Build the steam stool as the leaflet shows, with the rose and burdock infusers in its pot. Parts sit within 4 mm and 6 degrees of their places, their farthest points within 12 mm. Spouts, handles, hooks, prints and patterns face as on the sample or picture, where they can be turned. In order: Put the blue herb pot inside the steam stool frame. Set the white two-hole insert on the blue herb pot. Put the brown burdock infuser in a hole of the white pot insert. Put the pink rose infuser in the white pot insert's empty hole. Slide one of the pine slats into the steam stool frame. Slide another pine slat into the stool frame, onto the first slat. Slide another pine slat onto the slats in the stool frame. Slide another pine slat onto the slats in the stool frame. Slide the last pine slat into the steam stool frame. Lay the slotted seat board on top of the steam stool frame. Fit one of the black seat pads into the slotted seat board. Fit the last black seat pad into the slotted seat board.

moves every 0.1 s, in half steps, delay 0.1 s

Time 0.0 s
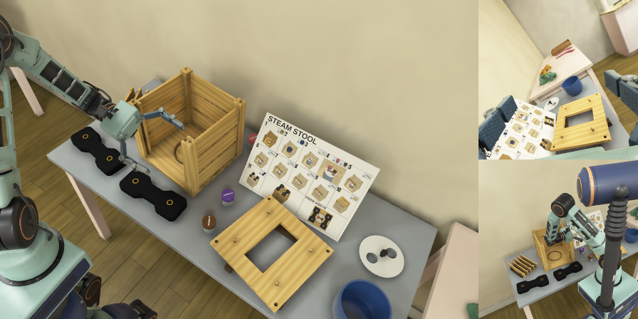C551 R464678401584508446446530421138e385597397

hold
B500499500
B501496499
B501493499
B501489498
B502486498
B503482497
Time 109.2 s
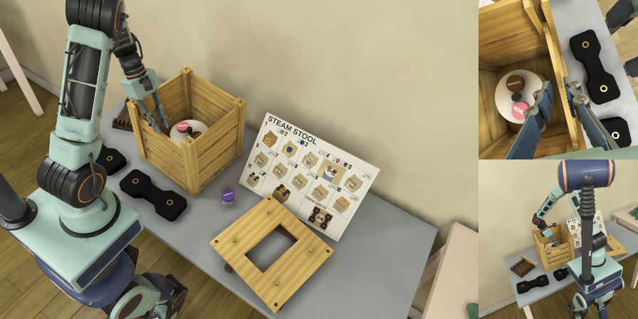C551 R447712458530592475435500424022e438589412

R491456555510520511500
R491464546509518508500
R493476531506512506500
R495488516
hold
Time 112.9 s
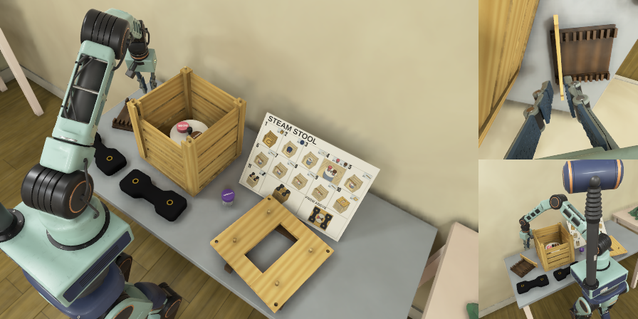C551 R427730521501598520400500505022e432616432

R496596519517518499500
R497588512515514498500
R498568508511510497500
R500546504508504498500
R500524500
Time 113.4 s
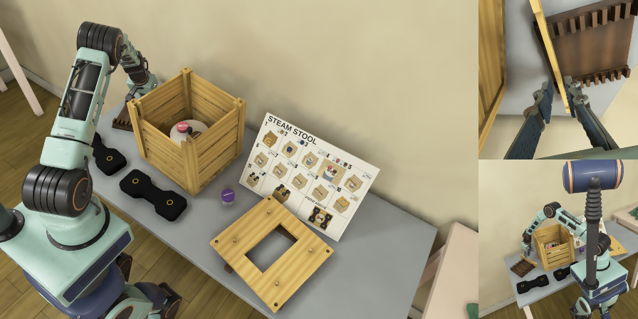C551 R426754526506595531402500520022e424627440

R501508498500500500500
hold
hold
R499514497
R499528497500502500500
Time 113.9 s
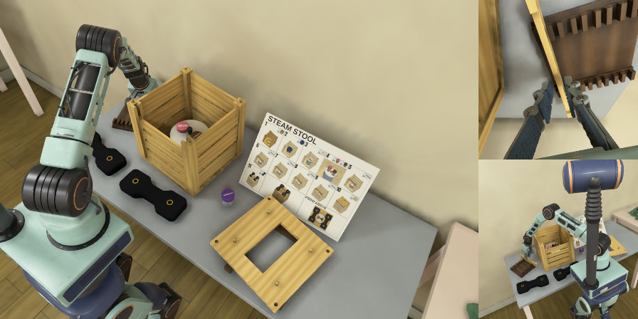C551 R426757526507594533402500520022e423629441

R499538497
R500538500
R500532500
R500524500
R500512500
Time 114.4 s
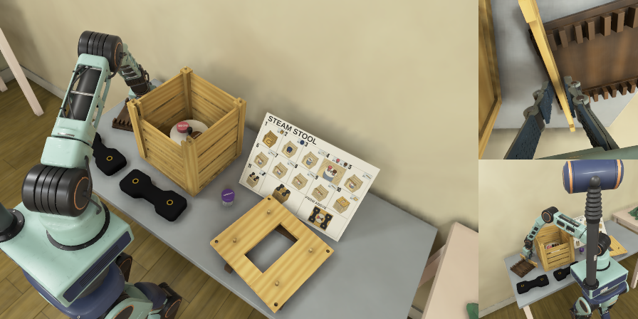C551 R426766526507594533402500521022e422635443

hold
hold
R500500500501500498478
hold
hold
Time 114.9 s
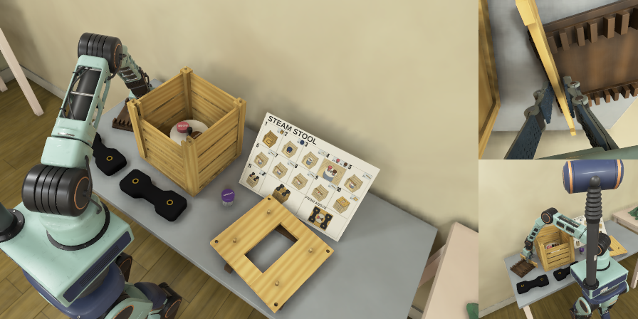C551 R426768526507594533402500521016e421636444

hold
hold
hold
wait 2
R500478500
R500456500
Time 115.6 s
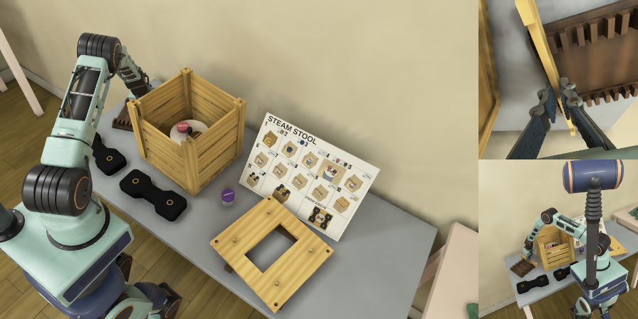C551 R426768526508594533402500521008e421636444

R501436498
R501426498
R500412500499500502500e519444472
R499404497e522442467
R500398496500498500500
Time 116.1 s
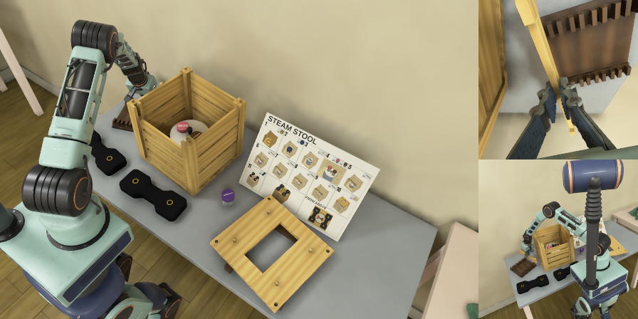C551 R426750525507594534402500521008e423623438

R501390494
R503390490
R504392489499502502500
R504392486
R504392481500498500500
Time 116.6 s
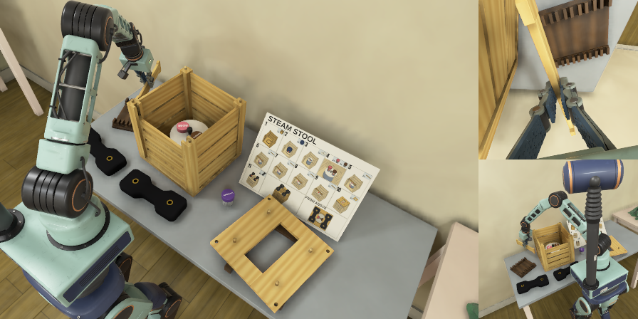C551 R426721523507594534402500521008e425606426

R510396471498490499500
R515402460498482499500
R516422454499472502500
R517446452499464502500
R521462450500460500500
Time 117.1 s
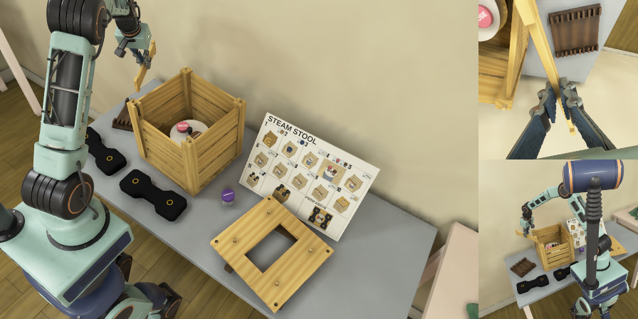C551 R429694514503594534400500508008e429592410

R519470448498462499500
R518476446497462501500
R521482441497462501500
R526486434500462500500
R527488423500462500500
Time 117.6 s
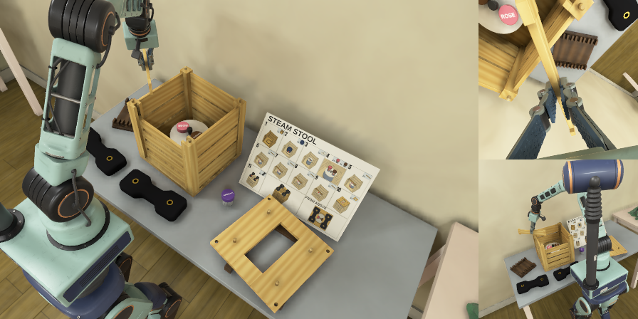C551 R434686500490594533404500472008e438586395

R532492412497462501500
R534498404497462501500
R537506399500462500500e509484438
R537514399500464500500
R536524400497466501500
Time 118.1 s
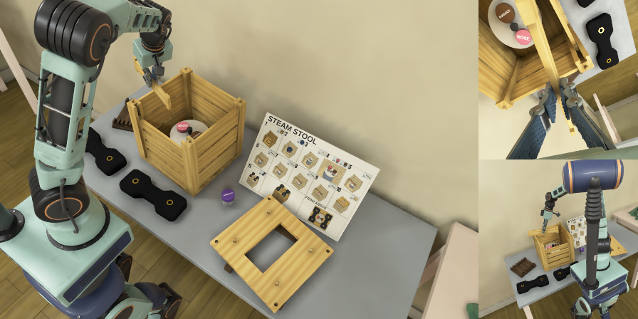C551 R442684478480594529418500443008e440580378

R531530413497470501500
R522534439498478499500
R513532466498488499500
R505520487
hold
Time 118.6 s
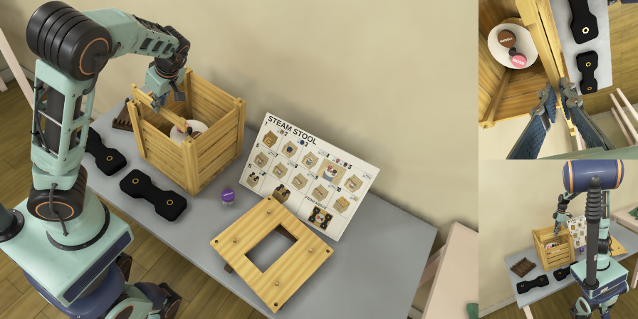C551 R449692456473594522436500423008e442579370

hold
hold
R500500500
hold
R501504498498500496500
R501514498493500491500
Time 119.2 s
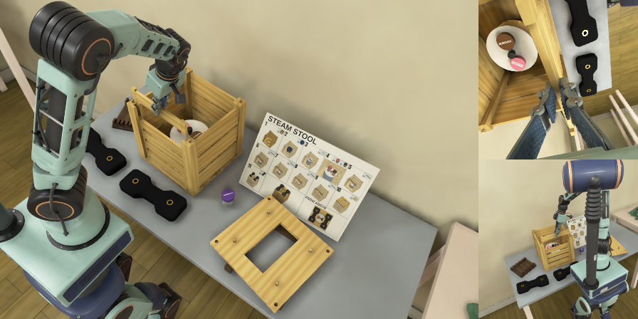C551 R450692455473594522436500423008e443580370

R500520500493500491500
R500522500
R497520501
R493518503
R495516504502500501500
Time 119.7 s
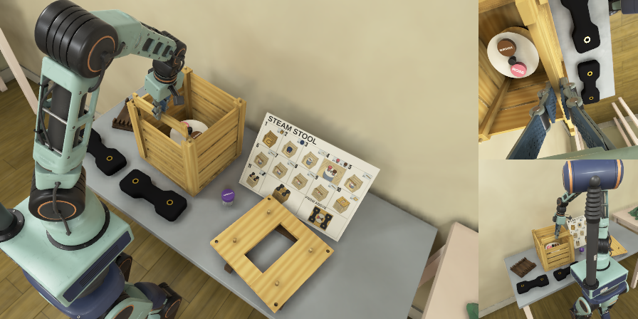C551 R450697455478596518436500423008e444580373

R500516500504500505500
R503520499507500509500
R504528498505500508500
R504534498
R501542498
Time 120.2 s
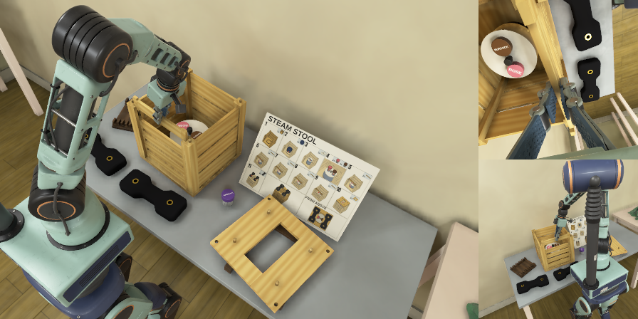C551 R449703455473594522436500423008e450583374

R500542500
R500530500
R501516498
R500506500
hold
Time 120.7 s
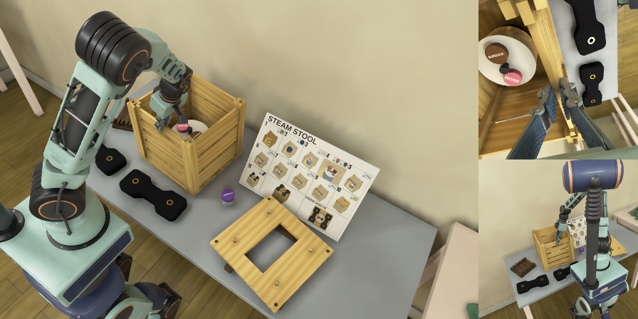C551 R450712455473594522436500423008e455586377

R500502500500500500500
hold
hold
R500502500500500500513
hold
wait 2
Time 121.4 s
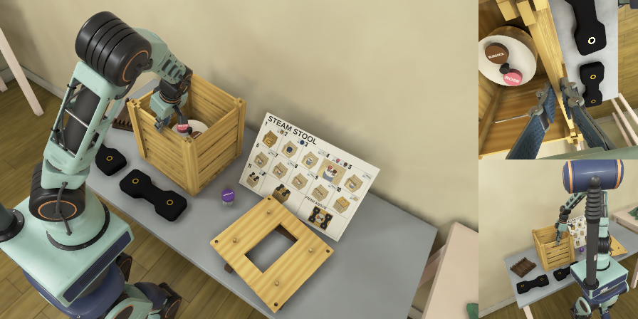C551 R450712455473594522436500423016e455586377

hold
hold
R500488500
R498470499
R499450497
R502436497
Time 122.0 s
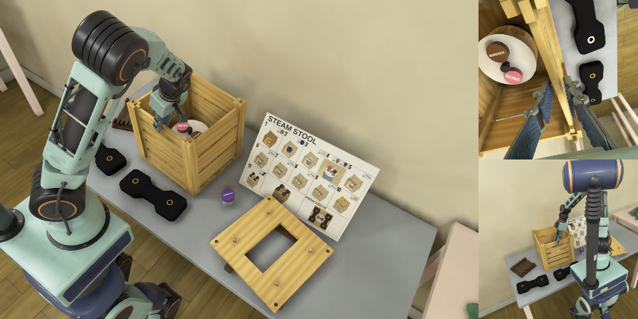C551 R449709455473594522436500423022e453585375

R517434487500504500500
R536446470500512500500
R557460450499520502500
R573476436499526502500
R581490430500528500500
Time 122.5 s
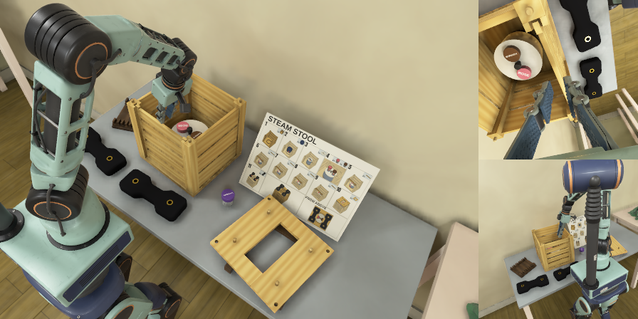C551 R457694449476594524430500429022e441579367

R581502430500530500500
R581514430500534500509
R579526430502534501500
R576536431502536501527
R575542433502538501500
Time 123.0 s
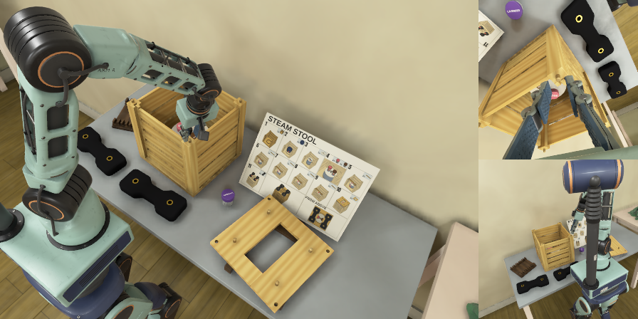C551 R478695430483593532412500453031e438577360

R571546435502536501533
R570550437502536501500
R566552439503538499528e544520466
R566552439503538499500
R566554439503538499533
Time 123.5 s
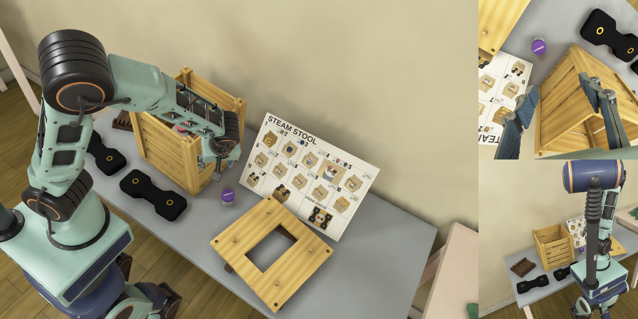C551 R496707414492592538402499482071e449582352

R566554439504538498500
R567556438504536498500
R568556436504536498500
R569556439503534499524
R567556438501532498500
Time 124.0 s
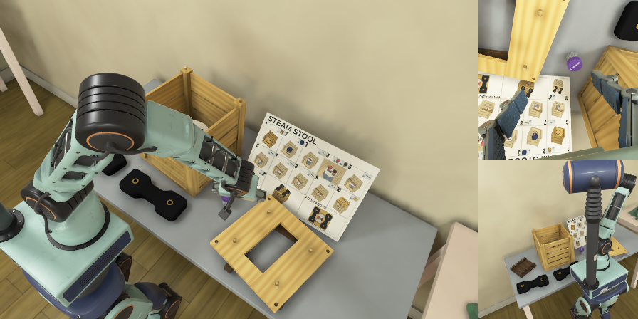C551 R516724395508590542402499521108e463591341

R570558437502532497500
R570556437502532497500
R568554436501530498500
R568554436501528498500
R568556436501528498500
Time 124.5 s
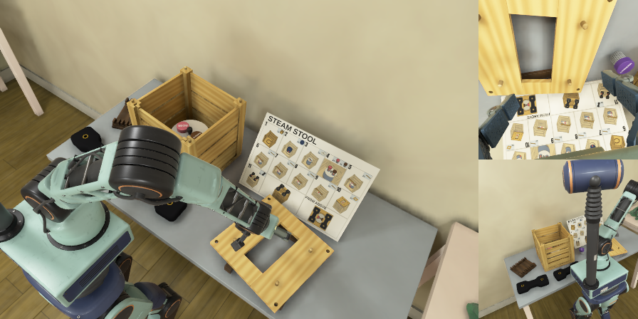C551 R533738379520589540411499546132e474604330

R568554436499528497500
R565554441499526497500
R562554446501526498500
R551550458501520498500
R534540478499512497500
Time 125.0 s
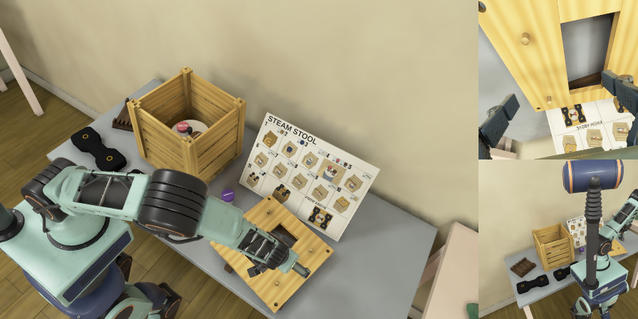C551 R553755361531589534428499569132e483620324

R520528491499506497500
hold
hold
hold
hold
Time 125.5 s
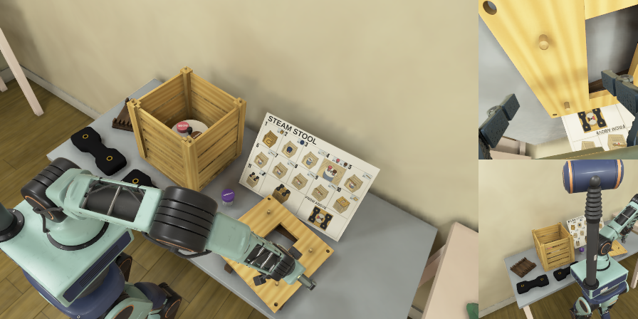C551 R558761357534588532432499573132e486626322

R502514504500502500500
R505528508
R507536509
R508534507
R508528507
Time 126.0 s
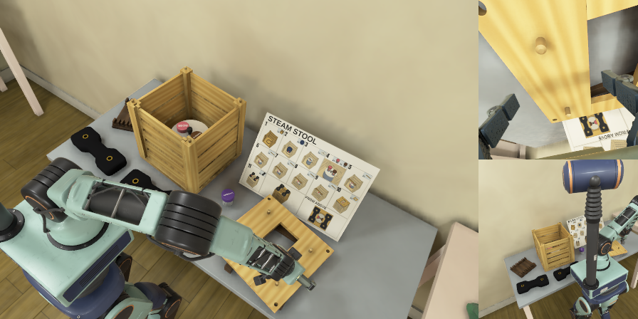C551 R559765359534588532432500574132e488631322

R505524508
R502512504
hold
hold
R500500500500500500460
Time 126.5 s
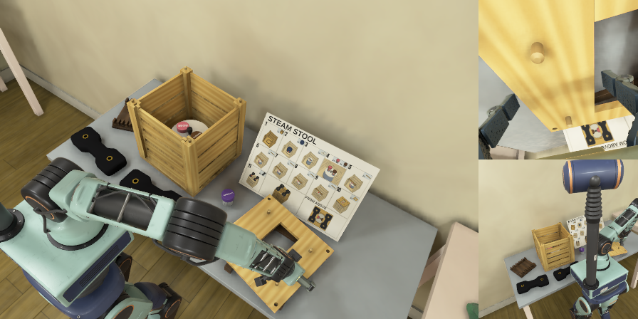C551 R560771360534588532432499573132e490635322

R500500500500500500460
R500500500500500500460
R500500500500500500460
R500500500500500500460
R500500500500500500490
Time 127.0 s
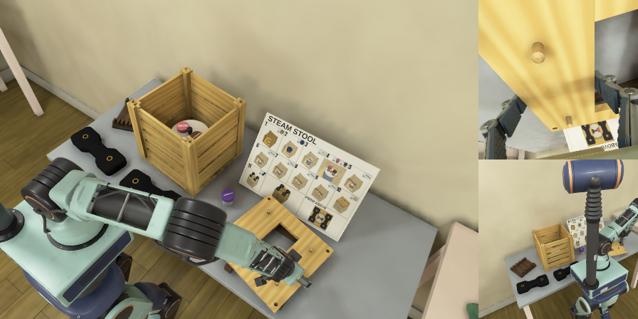C551 R560771360534588532432500574106e490635322

R500500500500500500490
R500500500500500500490
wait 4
R500480500
R498458503
R488432509
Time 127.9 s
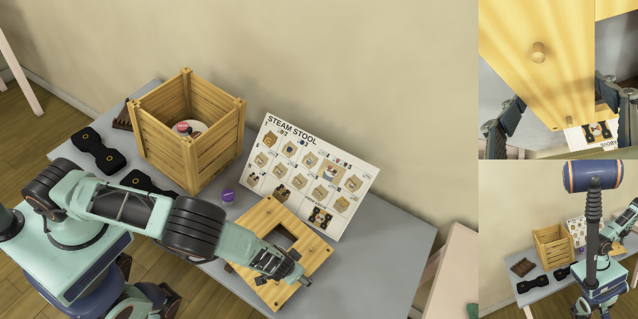C551 R560768360535588532432500574105e490634322

R474412517
R464406525
R457406533
R454408538501496503500e452414541
R455410541e449420546
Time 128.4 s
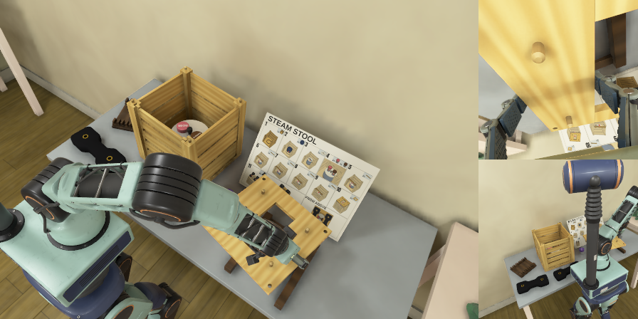C551 R551744366535588531432501574105e481613327

R458412543502494501500e446426544
R459410545502490501500e440432546
R461412549502488501500e439438547
R461414554501490503500e437444546
R461416558501490503500e436448545
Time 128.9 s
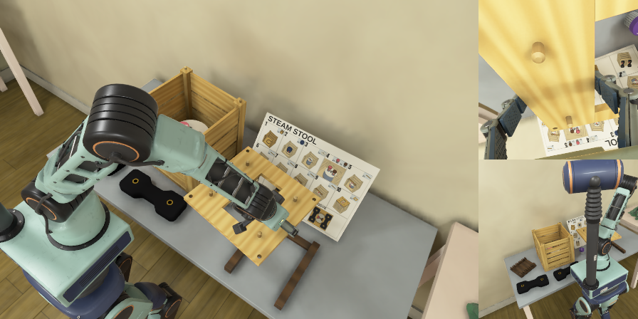C551 R540720378532588534427501568105e465592340

R460420560502490501500e436456545
R457426565502490501500
R452432569
R449442574502496501500
R447450578
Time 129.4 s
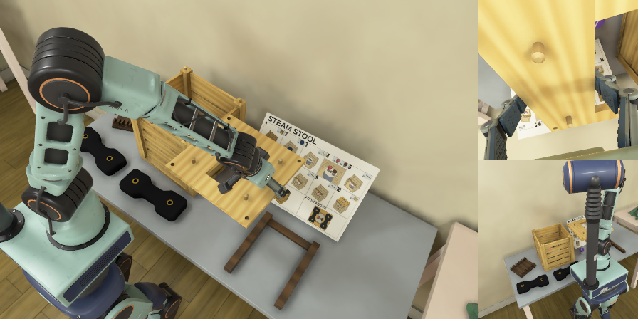C551 R528700396530589536423501563105e446580353

R445458581502500501500
R439464582
R437474586502502501500
R437484586501504503500
R437494586
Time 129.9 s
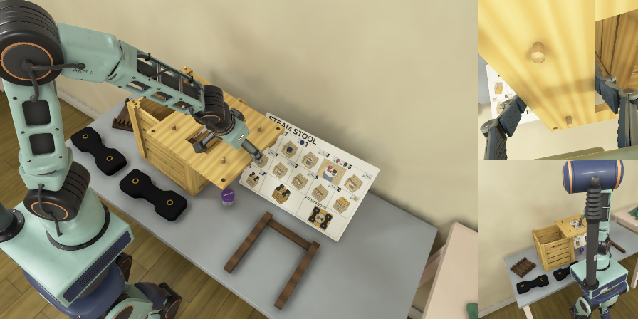C551 R514691416531588535423501564105e430575362

R437500586503502502500
R441504588503502502500
R443506592
R447510597
R453510598
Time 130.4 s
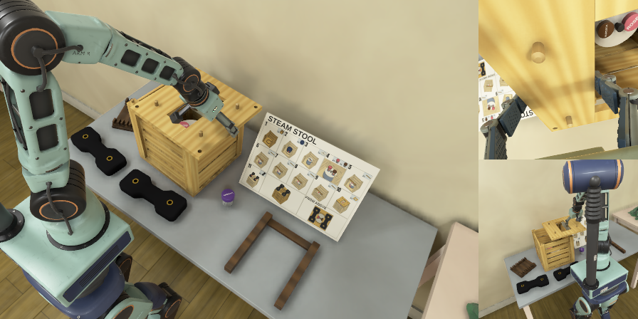C551 R498691440531589534424501565105e426575367

R460512595503498502500
R467516587503496502500
R477522563
R486524536
R494514515
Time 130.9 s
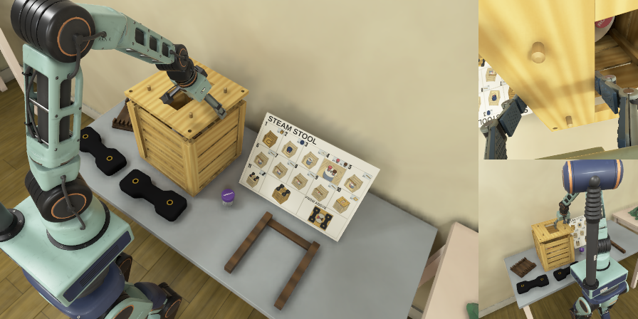C551 R488696463531589535423501564105e433578379

R499504502
hold
hold
R498514499501498503500
R498526499
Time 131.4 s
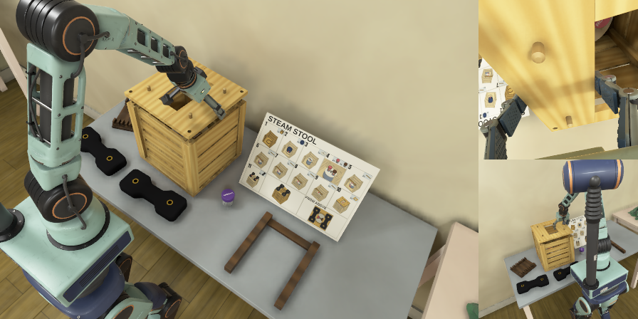C551 R487698465530588536423500564105e434579381

R501530498
R500524500502500501500
R498520499
R498522499
R498516499
